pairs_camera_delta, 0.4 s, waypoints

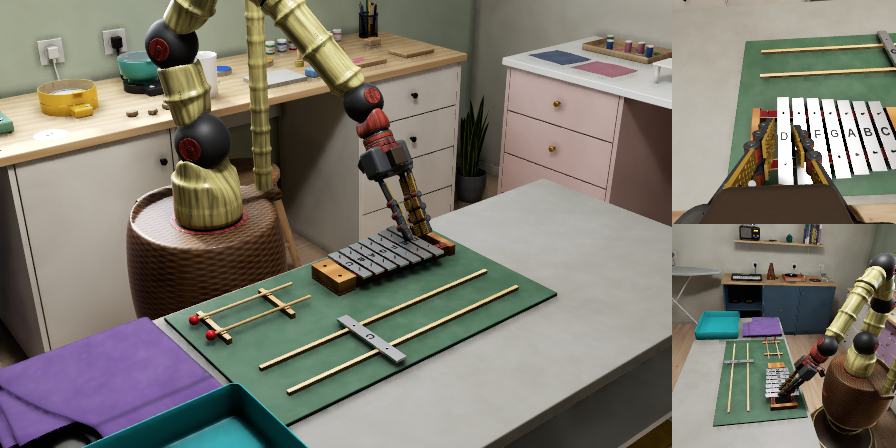R 157 9 1648, 36 93 -7, -80 27 -53, 28. Base. Camera 789, -1 -90 -44

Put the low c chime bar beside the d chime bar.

position x=-17 y=-2 z=-60 rotation rx=+0.6 ry=-0.2 rz=+1.5 grip=+5 | base forward=+0 left=+0 turn_left=+0.0
